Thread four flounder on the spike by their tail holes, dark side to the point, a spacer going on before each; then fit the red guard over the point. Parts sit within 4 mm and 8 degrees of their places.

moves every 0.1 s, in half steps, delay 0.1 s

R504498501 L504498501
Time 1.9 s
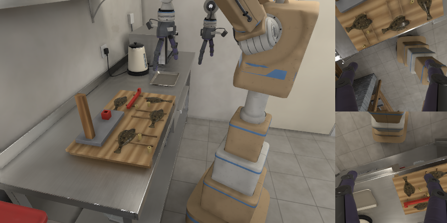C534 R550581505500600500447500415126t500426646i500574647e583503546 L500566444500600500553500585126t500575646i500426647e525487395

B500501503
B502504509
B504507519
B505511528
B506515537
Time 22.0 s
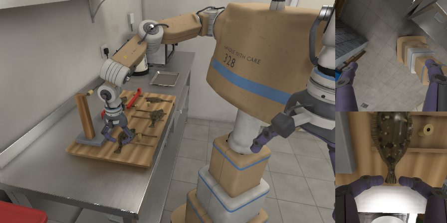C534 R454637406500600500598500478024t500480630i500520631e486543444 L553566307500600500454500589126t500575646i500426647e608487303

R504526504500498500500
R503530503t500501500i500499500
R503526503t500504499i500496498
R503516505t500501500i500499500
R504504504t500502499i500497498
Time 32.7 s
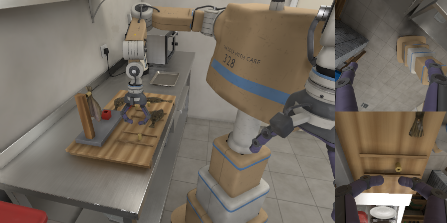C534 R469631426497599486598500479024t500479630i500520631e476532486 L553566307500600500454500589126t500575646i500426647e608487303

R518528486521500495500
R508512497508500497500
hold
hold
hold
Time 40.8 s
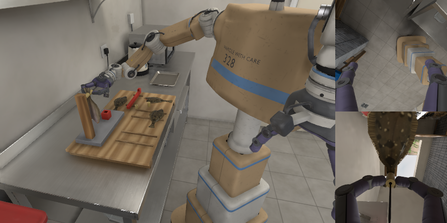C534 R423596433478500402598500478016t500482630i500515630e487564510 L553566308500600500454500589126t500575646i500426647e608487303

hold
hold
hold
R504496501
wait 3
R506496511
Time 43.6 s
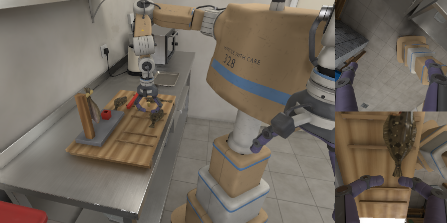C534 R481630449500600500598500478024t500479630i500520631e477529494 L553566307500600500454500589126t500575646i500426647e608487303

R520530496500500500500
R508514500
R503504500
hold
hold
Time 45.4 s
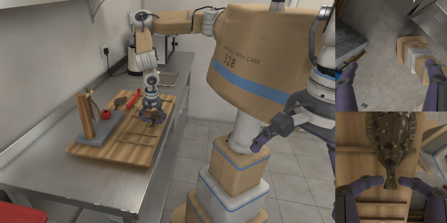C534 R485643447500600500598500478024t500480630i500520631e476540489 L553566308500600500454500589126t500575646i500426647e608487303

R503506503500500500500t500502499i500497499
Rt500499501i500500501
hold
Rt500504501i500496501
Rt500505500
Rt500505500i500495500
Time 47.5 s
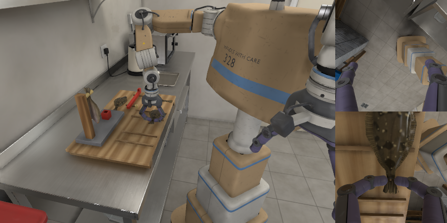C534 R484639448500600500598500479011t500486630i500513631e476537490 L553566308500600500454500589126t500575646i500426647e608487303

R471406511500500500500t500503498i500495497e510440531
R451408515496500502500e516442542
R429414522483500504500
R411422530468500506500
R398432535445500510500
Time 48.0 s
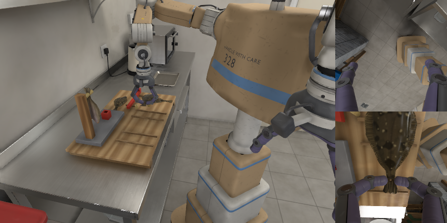C534 R476618450499600496598500479011t500486630i500513631e480522503 L553566308500600500454500589126t500575646i500426647e608487303

R396446535426500517500
R393452535409502520500
R397460531405502522500
R416470524418502523500
R437480513430502521500
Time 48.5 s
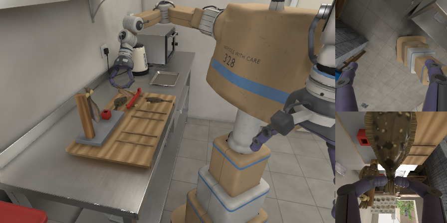C534 R446601457487572432598498479011t500486630i500513631e500534536 L553566308500600500454500589126t500575646i500426647e608487303

R451486504440502516500
R462490501444502514500
R471492496447500511500
R477494490450500511500
R491500486458500508500
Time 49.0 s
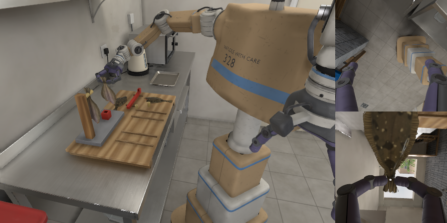C534 R430596459479523405598501479011t500486630i500513630e497547532 L553566308500600500454500589126t500575646i500426647e608487303

R501506487469500504500
R504504490482500502500
Ri500495498
hold
Rt500502499i500497499
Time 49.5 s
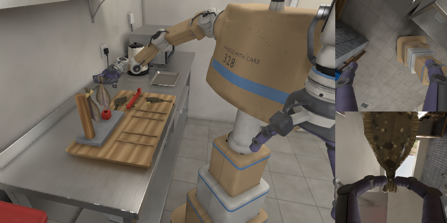C534 R428596457479500402598501479011t500486630i500513630e495565523 L553566308500600500454500589126t500575646i500426647e608487303

hold
hold
hold
R507498495
hold
hold
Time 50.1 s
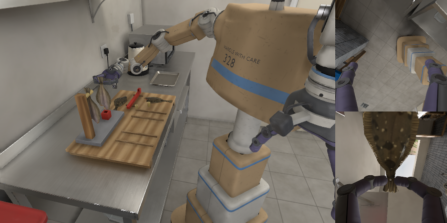C534 R428596456479500402598500479011t500486630i500513631e495565522 L553566308500600500454500589126t500575646i500426647e608487303

hold
R503496497
R501496493
R501496490
R501496487
R501496487
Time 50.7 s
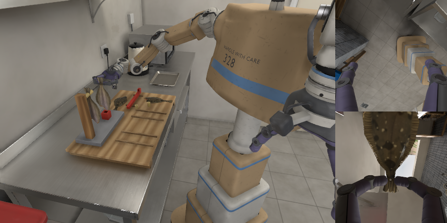C534 R428596455479500402598500479011t500486630i500513631e495565522 L553566308500600500454500589126t500575646i500426647e608487303

R501496487
R502496489
R502496489
R499496489
R499496489
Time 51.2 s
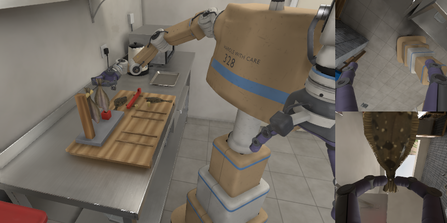C534 R428596452479500402598500479011t500486630i500513631e494565521 L553566308500600500454500589126t500575646i500426647e608487303

R501496487
R502496489
R502496491
R503496494
hold
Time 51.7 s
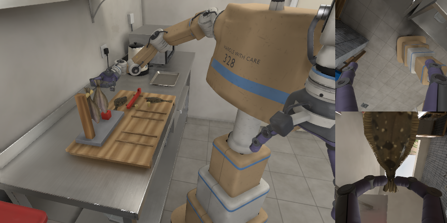C534 R427596449479500402598500479011t500486630i500513631e493565520 L553566308500600500454500589126t500575646i500426647e608487303

hold
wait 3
R504494501
R503494503
hold
hold
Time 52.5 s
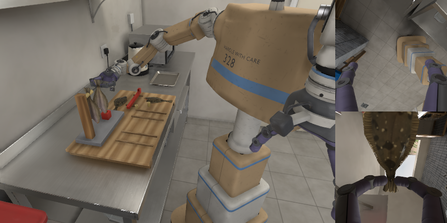C534 R427596449479500402598500479011t500486630i500513631e493564520 L553566308500600500454500589126t500575646i500426647e608487303

R504496498
hold
R502496491
R499496480
R495496463e485500475
R493498448e480500468
R493496445e481500470
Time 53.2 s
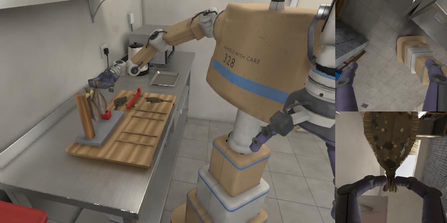C534 R426596445479500402598500479011t500486630i500513631e491564518 L553566308500600500454500589126t500575646i500426647e608487303

R494496449e484502470
R498496466t500503498i500496498
R499498480t500502499
Rt500501499i500499499
R503498497t500499500i500501500
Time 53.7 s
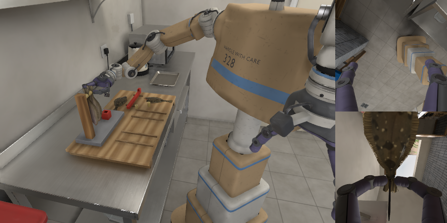C534 R424596434479500402598500479011t500486630i500513631e488565512 L553566308500600500454500589126t500575646i500426647e608487303

R503498500t500497500i500503500
Rt500495500i500505500
Rt500494500i500507500
Rt500496500i500505500
hold
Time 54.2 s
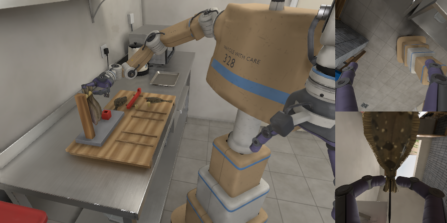C534 R424596434479500402598500479019t500481630i500517631e488565511 L553566308500600500454500589126t500575646i500426647e608487303

hold
hold
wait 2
R506496511
R511496526
R515496549
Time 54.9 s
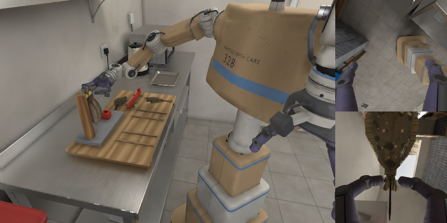C534 R424596436479500402598500479024t500479630i500520631e488565512 L553566308500600500454500589126t500575646i500426647e608487303

R521496570501500501500
R526498582512500505500
R532502588525498511500
R535506577541494521500
R538514569555490528500e532398569
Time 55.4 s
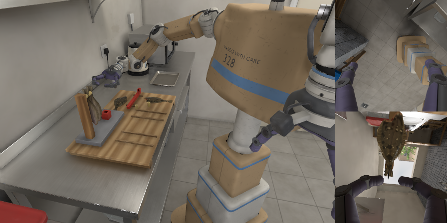C534 R430598456479511403598509480024t500479630i500520631e493558524 L553566308500600500454500589126t500575646i500426647e608487303

R541524559561486531500e541414562
R549532547564480528500
R550536540565476526500
R555544541572470527500
R563560546585458528500e501486501
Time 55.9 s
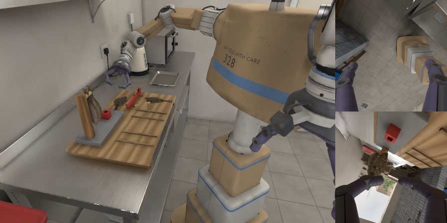C534 R441607470484557419591539509024t500479630i500520631e503539539 L553566308500600500454500589126t500575646i500426647e608487303

R569572549593444525500e478490483 Le497500500
R565578545594436518500
R556578534587436511500
R538570523572446503500
R525556514554460500500e432504423
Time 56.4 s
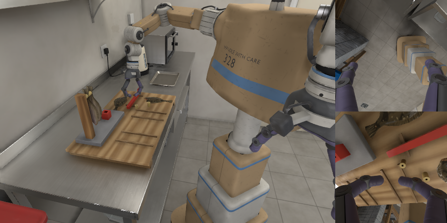C534 R458629483497597477561520577024t500479630i500520631e497535534 L553566308500600500454500589126t500575646i500426647e608487303

R516540506535472500500
R510522501517486499500
hold
hold
hold
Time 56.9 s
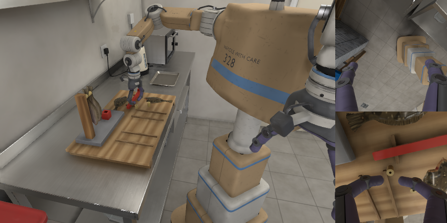C534 R461637485500600500546500589024t500479630i500520631e487537522 L553566308500600500454500589126t500575646i500426647e608487303

hold
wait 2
R503498500
R501500501
hold
hold
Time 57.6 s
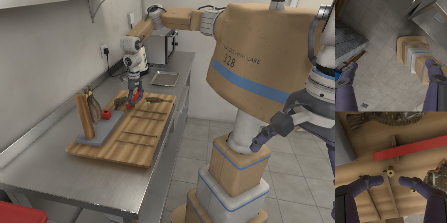C534 R460637485500600500547500589024t500479630i500520631e487537521 L553566308500600500454500589126t500575646i500426647e608487303

hold
R501504499
R500514497
R500526497
R500530500503500500500t500502500i500499500
R501524501t500504499i500496498
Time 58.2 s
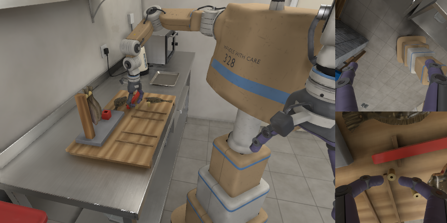C534 R460642485500600500547500589024t500479630i500520631e486538520 L553566308500600500454500589126t500575646i500426647e608487303

R503514500t500501500i500499500
R503504500499500501500t500502500i500497499
R503500500t500499501i500500501
hold
Rt500504500i500496501
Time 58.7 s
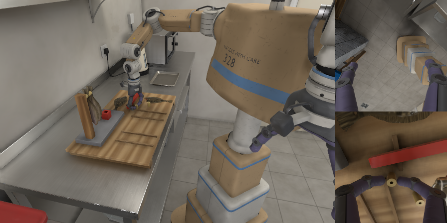C534 R460645485500600500546500589020t500482630i500518630e485540518 L553566308500600500454500589126t500575646i500426647e608487303

Rt500505500i500495500
Ri500495500
Rt500504500i500495500
Rt500499499i500498499
Rt500501498i500495497
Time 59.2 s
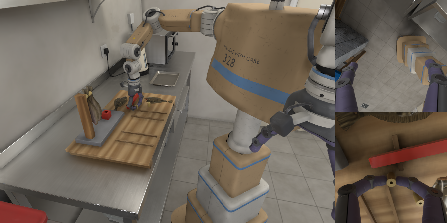C534 R460645485500600500546500589012t500486631i500514631e485540518 L553566308500600500454500589126t500575646i500426647e608487303

Rt500502497i500494496
Rt500504498i500494497
hold
hold
R501490501
R501480501497500500500
